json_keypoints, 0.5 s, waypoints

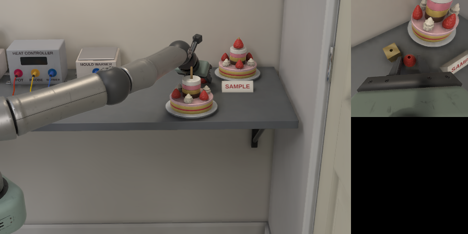R 922 77 17, 72 23 -65, 31 -95 1, 40. Camera -398 -1152 733, 63 65 -43, 72 -70 -1
{"arm": {"points": [835.2, 49.6, 95.1, 912.7, 105.9, 16.7, 931.5, 48.6, 17.4]}}

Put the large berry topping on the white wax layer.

{"arm": {"points": [830.8, 48.6, 108.1, 910.3, 99.6, 29.8, 925.7, 51.4, 30.4]}}
